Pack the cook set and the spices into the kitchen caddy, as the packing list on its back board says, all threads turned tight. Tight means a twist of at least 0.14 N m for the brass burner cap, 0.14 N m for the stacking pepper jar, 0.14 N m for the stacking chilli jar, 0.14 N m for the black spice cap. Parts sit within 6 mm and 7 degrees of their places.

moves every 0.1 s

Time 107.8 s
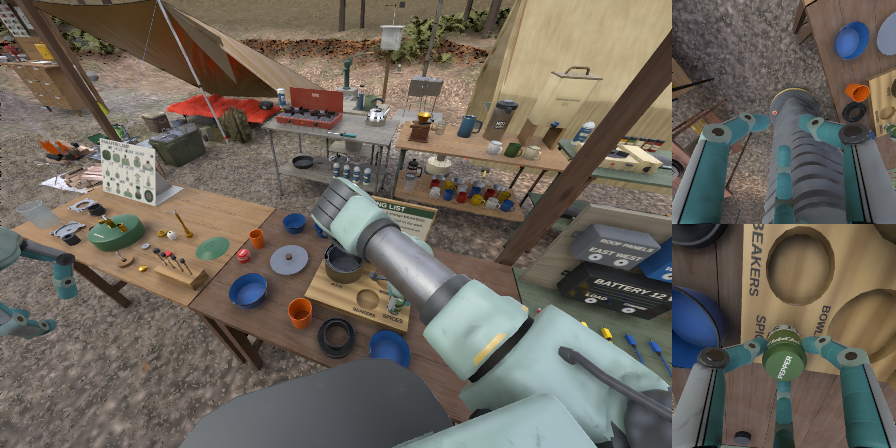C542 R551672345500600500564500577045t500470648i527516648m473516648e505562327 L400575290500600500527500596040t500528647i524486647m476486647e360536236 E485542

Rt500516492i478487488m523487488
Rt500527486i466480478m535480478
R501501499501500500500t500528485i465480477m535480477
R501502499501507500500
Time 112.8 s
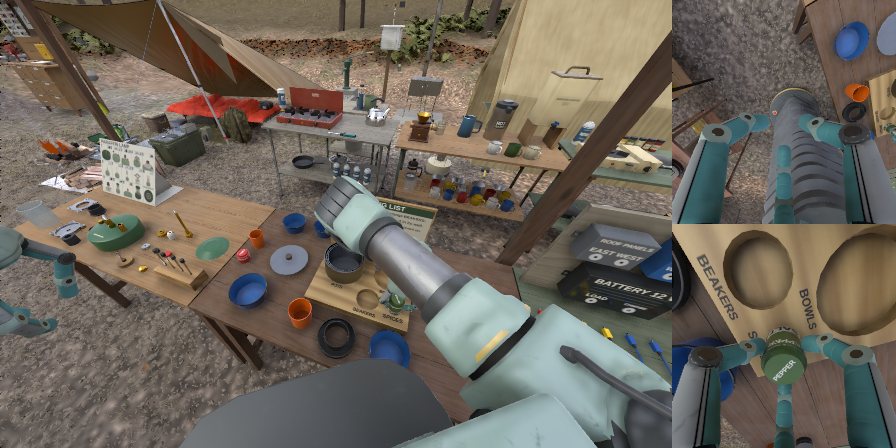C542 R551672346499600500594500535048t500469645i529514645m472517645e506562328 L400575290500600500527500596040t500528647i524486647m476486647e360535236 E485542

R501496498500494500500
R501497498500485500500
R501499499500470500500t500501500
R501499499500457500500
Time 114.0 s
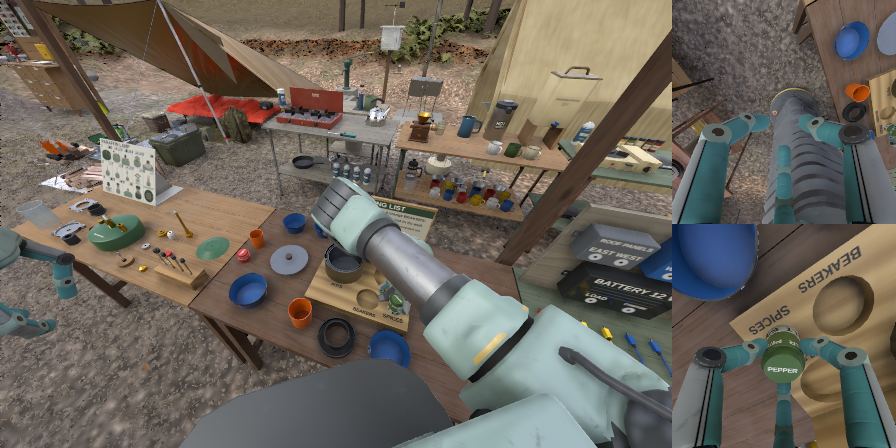C542 R551671346500600500487500599044t500471646i524514646m471517646e505562327 L400575290500600500527500596040t500528647i524486647m476486647e360535236 E485542

Rt500526487i470483481m535480479
R501502500500500501500
R501507499500507501500t500525488m534479480
R501512499500515500500i470484482
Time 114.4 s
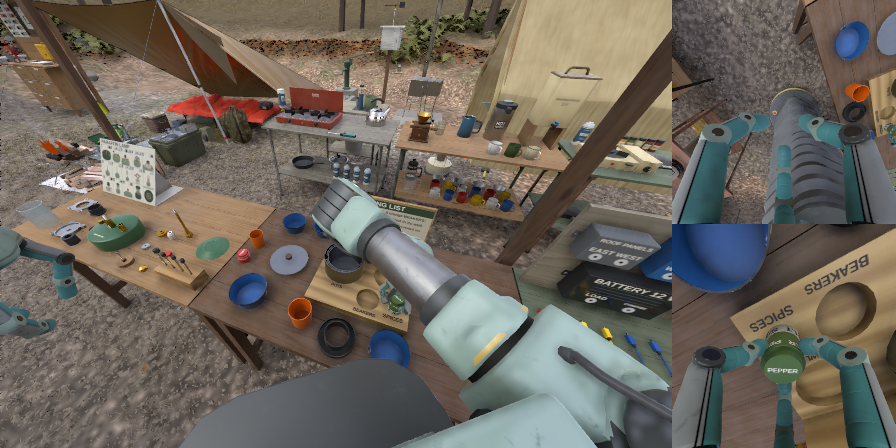C542 R551672346500600500477500597042t500472645i524512645m473517645e506563328 L400575290500600500527500596040t500528647i524486647m476486647e360535236 E485542

R501512500500530500500e502510500
R501512499500543500500e503507501
R501512499500553501500e505506502
R501512499500557501500e505507502
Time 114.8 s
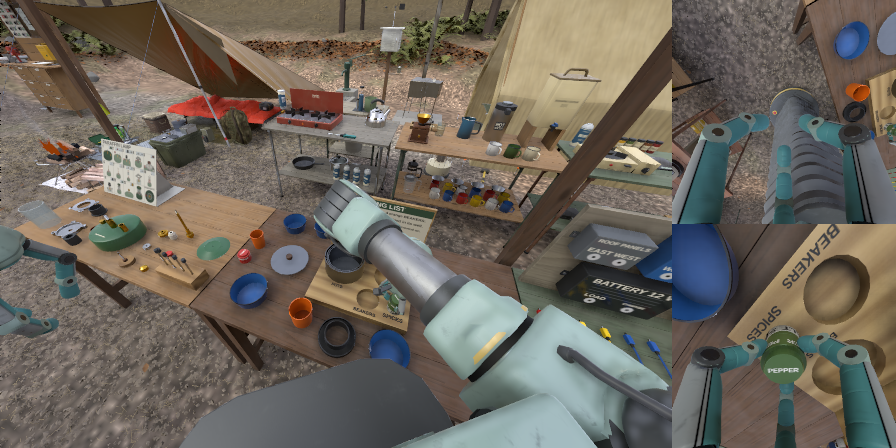C542 R551673347500600500512499599042t500471645i526510644m476518644e507564329 L400576290500600500527500596040t500528647i524486647m476486647e360536238 E485542

R501511499500558501500e503507501
R501511499499558501500e501507500
R500511499499558501500e503508501
R500511499499555500500e501507500
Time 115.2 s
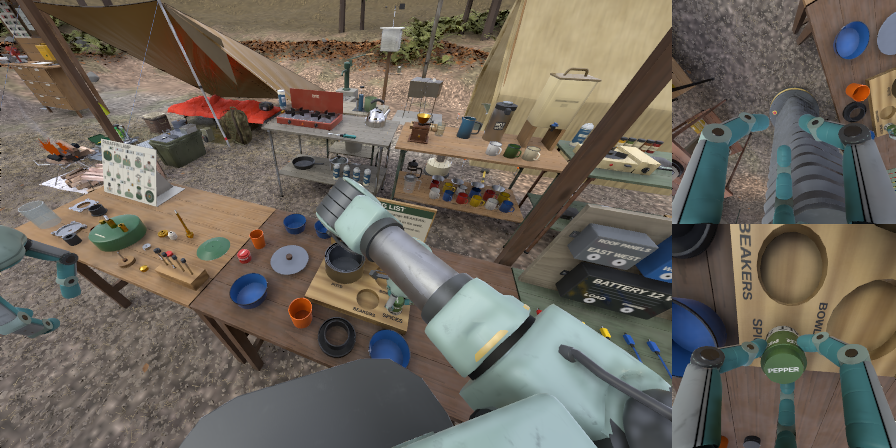C542 R551673347500600500571500571042t500471644i527509644m477519644e508563330 L400576291500600500527500596040t500528647i524486647m476486647e360536238 E485542

R500511498500540500500e501506500
Re501507500
hold
hold
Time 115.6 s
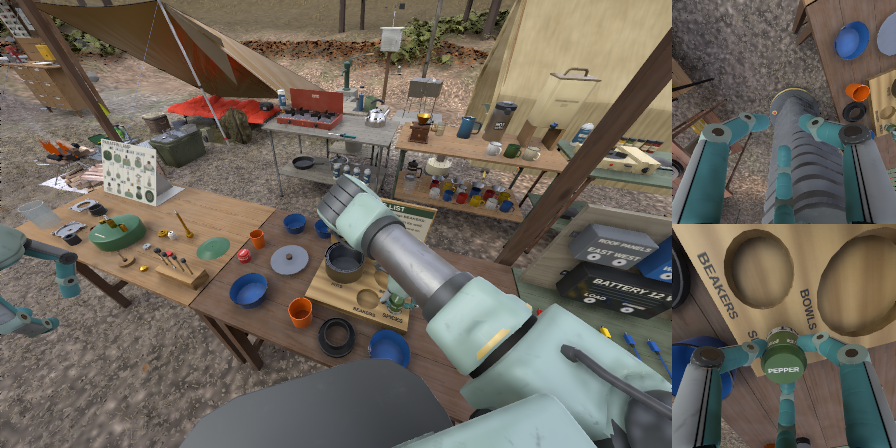C542 R551673347500600501593500536042t500471644i527509644m477519644e508562330 L400575291500600500527500596040t500528647i524486647m476486647e360536238 E485542

hold
R501511499499502500500
hold
hold
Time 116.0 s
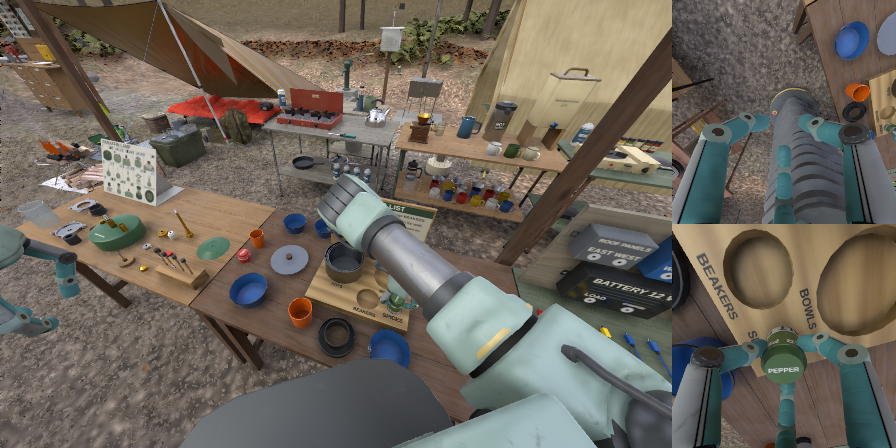C542 R551673347500600500594500535042t500471644i527509644m477519644e508562330 L400575291500600500527500596040t500528647i524486647m476486647e360535238 E485542

hold
R501505499
R501500499t500519492i474489488m523483488
R501500499t500507498i490496497m509494497
R501500499t500499500i501500500m500501500
